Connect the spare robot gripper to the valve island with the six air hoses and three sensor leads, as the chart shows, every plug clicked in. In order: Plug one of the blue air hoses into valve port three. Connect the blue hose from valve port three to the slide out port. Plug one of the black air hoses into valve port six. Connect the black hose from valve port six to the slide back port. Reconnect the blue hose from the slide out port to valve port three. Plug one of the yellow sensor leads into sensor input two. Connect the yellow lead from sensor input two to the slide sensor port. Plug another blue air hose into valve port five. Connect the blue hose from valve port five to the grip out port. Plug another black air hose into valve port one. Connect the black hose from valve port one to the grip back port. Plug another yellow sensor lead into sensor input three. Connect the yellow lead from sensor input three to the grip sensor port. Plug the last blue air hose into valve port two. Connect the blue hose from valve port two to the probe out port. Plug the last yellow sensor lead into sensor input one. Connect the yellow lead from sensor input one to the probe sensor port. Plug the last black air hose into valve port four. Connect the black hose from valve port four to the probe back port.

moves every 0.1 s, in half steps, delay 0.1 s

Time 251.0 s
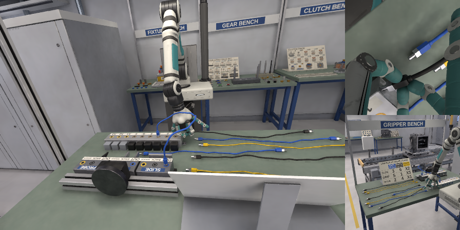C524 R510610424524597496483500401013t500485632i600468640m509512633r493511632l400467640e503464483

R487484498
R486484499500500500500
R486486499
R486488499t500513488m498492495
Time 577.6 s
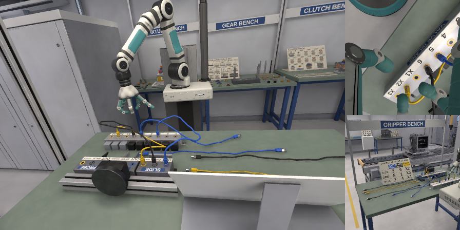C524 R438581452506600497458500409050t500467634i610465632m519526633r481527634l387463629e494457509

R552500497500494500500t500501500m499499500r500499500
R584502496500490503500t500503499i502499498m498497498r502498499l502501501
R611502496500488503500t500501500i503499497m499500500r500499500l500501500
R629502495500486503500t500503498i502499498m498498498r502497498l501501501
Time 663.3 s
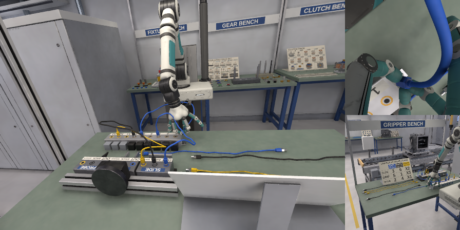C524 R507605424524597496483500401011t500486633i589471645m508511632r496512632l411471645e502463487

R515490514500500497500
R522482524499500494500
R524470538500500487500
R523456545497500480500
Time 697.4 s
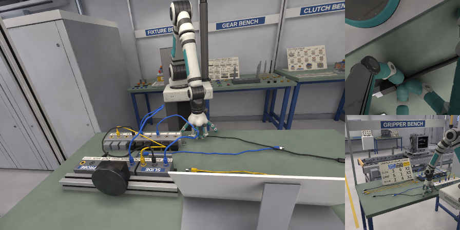C524 R524620431500600501498501400004t500489634i605466636m508508633r496506634l395466636e516467478

R499500502t500498497i501499499m500502497r498503497l498499498
R492498504498512499500t500490499i504499497m505508499r492511500l493498494
R482498507498528499500t500488500m506510500r491512500l493498494
R474498508500526500500t500490501i507498494l494498494
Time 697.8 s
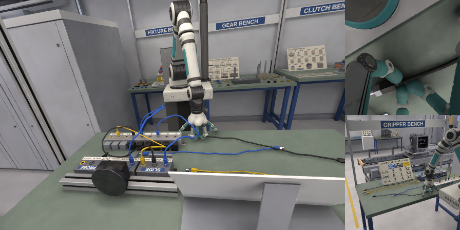C524 R523620431500600500489500401021t500481632i608465634m511515632r490514632l390465632e515467479

R474500508t500496500l497499497
R482500507
R492500504
hold
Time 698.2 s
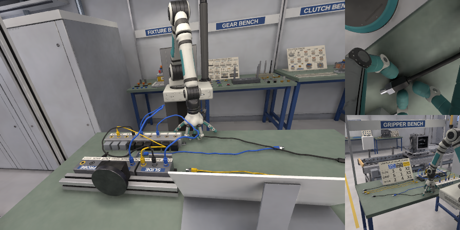C524 R519620433500600500484501401031t500477632i613463629m514519632r486519632l387464629e514467479

hold
R498498503500508500500
R495498504500514500500
R495498504498516499500m500499500
R496498505498514499500
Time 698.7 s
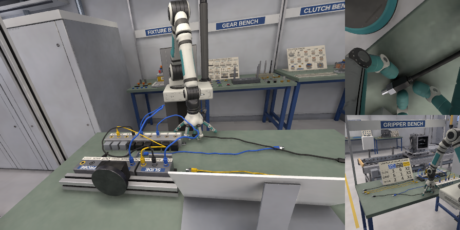C524 R519620433500600500477500403031t500477632i613463629m514519632r486519632l387464629e513467479

R498498503500510500500
R499500502
hold
hold
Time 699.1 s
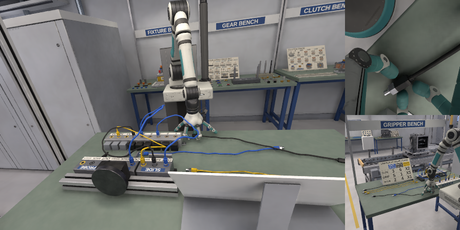C524 R519620433500600500471500404030t500477632i613463629m514518632r486519632l387464629e513467479

R498498503t500501500m499499500r501499500
Rt500505500m497497500r503496500
Rm497496500
Rt500504500m497496500r503496500
Rt500504500m497496500r503496500
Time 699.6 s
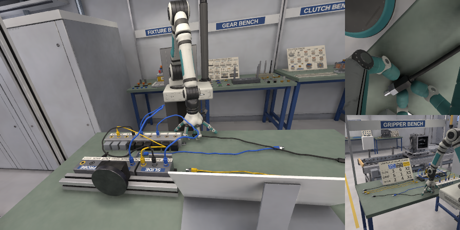C524 R519620433500600500471500404022t500481632i613463629m511515632r489516632l387464629e513467479

Rt500504500m497496500r503496500
Rt500499500m500499500r503496500
Rt500502498i499500501m499498498r501498498l501500501
Rt500506496i496501503m497496496r502497496l504501504
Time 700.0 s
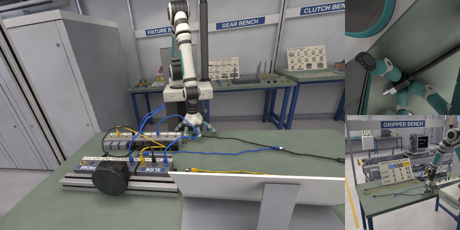C524 R519620433500600500471500404017t500482633i613463629m510513633r491512633l387464629e513467479

Rt500509494i494502505m496494495r503495495l506502505
Ri494502505l506502505
Ri494502505l506502505
Ri494502505l506502505
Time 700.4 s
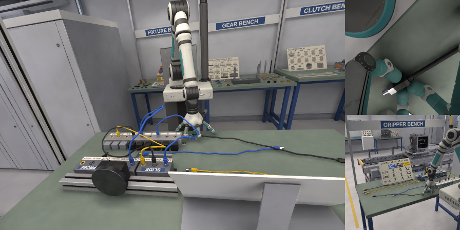C524 R519620433500600500471500404014t500484632i607465634m508512632r492512632l392465633e513467479

Ri494502504l506502505
Ri494502504l506502505
Rt500509494i494502504m497493496r504494496l506502505
R497496500t500510493i494502504m496492495r504492495
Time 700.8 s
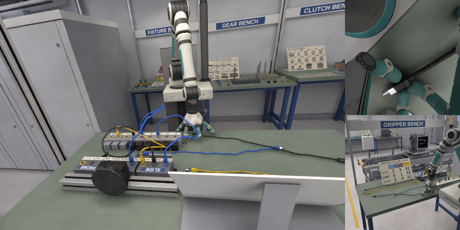C524 R519620433500600501471501404014t500484632i604466636m508512631r492512631l394466636e513467479

R497488498i494502504m496492494
R496476495496496495500t500511492i494502504
R493466492497494488500i494502504
R487462488497490480500i494502503m496492495
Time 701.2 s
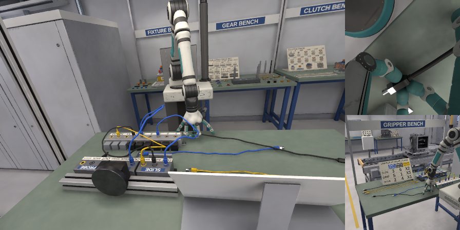C524 R518615432504600499474501404013t500485632i597468640m508511631r492511631l400468640e511464483

R483462480494488475500i494502503
R481470476494488475500i495502503
R482480474494490478500
R486490479495494486500t500511491i497501502
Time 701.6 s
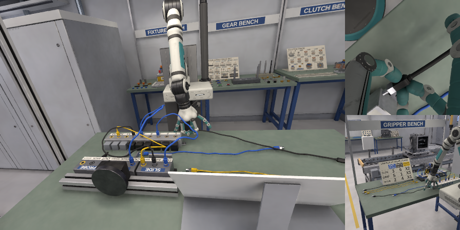C524 R515609426523597496482500402013t500485632i591471644m508511631r492511631l400468640e506463485

R490496487
hold
hold
hold
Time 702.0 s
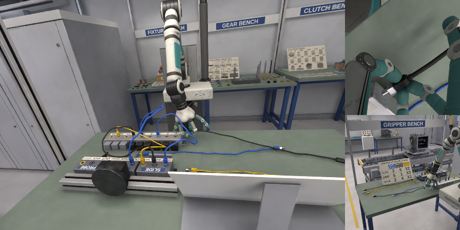C524 R514609425523597496483500401013t500485632i589471645m508511631r492511631l400468640e505464484

R499498502
hold
R499500502
R495508504
R490514507
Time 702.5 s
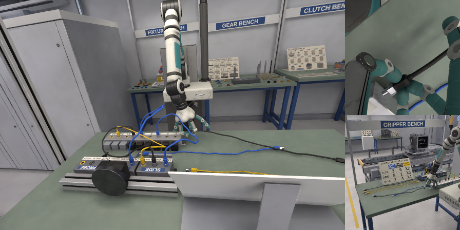C524 R514609424523597496483500401013t500485632i589471645m508511631r492511631l400468640e505464484

R481510508
R475504506m497492495r503492496
R480498503
R490494500
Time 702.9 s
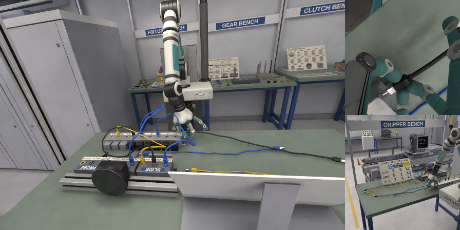C524 R511611426524597496483500401012t500485632i589471645m508511631r494511631l400468640e503465483

R491492498
R491488498
R491486498t500512490m497492495r500493495
R491486498
